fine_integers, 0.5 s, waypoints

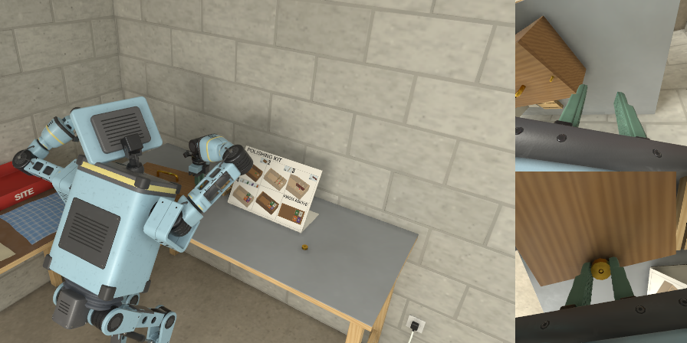R 457 -81 133, 0 0 -100, 100 7 0, 24. L 378 432 220, 42 -26 -87, 52 85 0, 39. Base. Camera -913 -1090 1137, 78 40 -48, 48 -87 6
45696,-8128,13265,-21366,-23024,-80,2420,37755,43156,21975,7170,25390,-1874,3920,0,0,0

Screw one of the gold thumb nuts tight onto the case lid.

45645,-8042,13365,-21265,-23117,-80,3520,37714,43123,22021,7169,25382,-1870,3920,-12,-12,-1
